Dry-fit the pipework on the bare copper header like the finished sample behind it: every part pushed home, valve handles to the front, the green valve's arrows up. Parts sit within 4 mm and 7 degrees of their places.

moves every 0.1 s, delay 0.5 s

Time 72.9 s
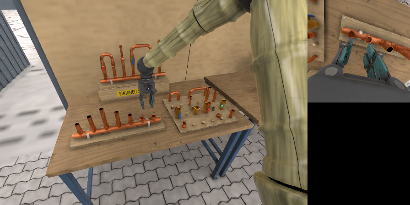C537 R492625419499600500404499474039e558495349 E486537

R550498525e529511501
R550498525e528512500
R550498525e526513500
R550497524e524513501
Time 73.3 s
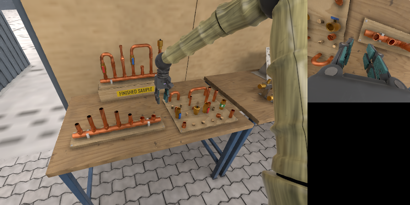C537 R511624429499600500404499474039e569498349 E486537

R550497524e523514501
R550498524e522515502
R549498525e520516502
R549497525e518516503
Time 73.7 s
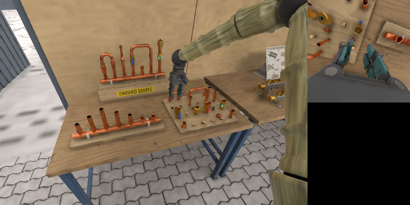C537 R533623439499600500404499474039e582502349 E486537

R549498524e516518504
R549497525e515519504
R549497525
R548499523
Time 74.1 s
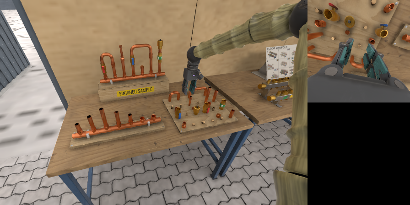C537 R555623450500600500404500474039e593509349 E486537

R544500521
R533503516
R521505511
R510504505
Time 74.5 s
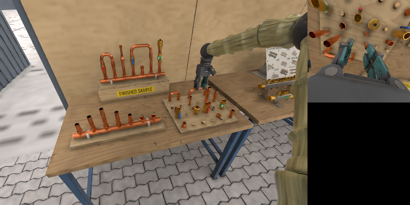C537 R577621460500600500404499474039e601517351 E486537

hold
R499499500
hold
hold
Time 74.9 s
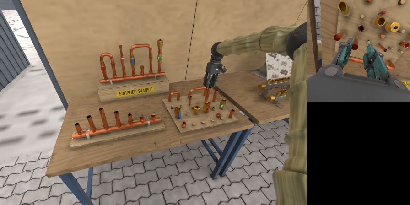C537 R594622468500600499404499474039e603525354 E486537

hold
hold
R499499499
hold
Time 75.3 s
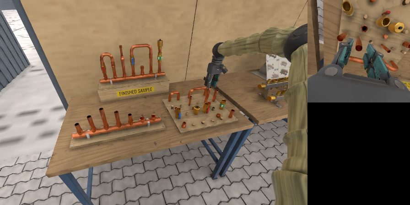C537 R596623469500600500404500474039e604527355 E486537

R498499498
hold
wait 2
R500508500
R500517500
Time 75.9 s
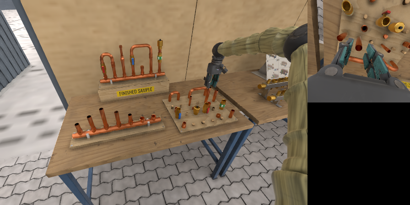C537 R596623469500600500404500474039e604527355 E486537

R500523500e503512504
R499523500
R500518500
R499511500
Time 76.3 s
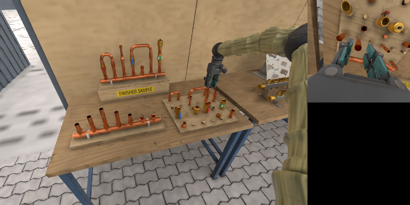C537 R595623469500600500404500474039e604527355 E486537

hold
R499501499
hold
R500499499500500500461
